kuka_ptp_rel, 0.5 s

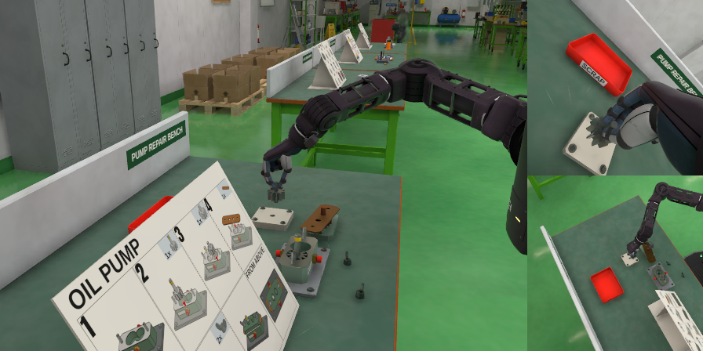R joints 109 48 -117 97 68 -53 61, 588 -204 962, 1 0 -100, 100 -2 1, 3, tips 12 31 104, 21 45 105, 5 47 105, -8 33 49, -18 33 44. Torso joints 626. Base. Camera 353 841 1375, 23 -91 -34, -97 -25 1

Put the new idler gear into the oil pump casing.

PTP_REL {A1 1.97, A2 -8.69, A3 3.48, A4 14.09, A5 -4.33, A6 -11.92, A7 20.86}
GRIP(0.1)
SET_middle({middle_x 0.0, middle_y -1.3, middle_z -0.5})
SET_ring({ring_x -0.9, ring_y 0.9, ring_z -1.1})
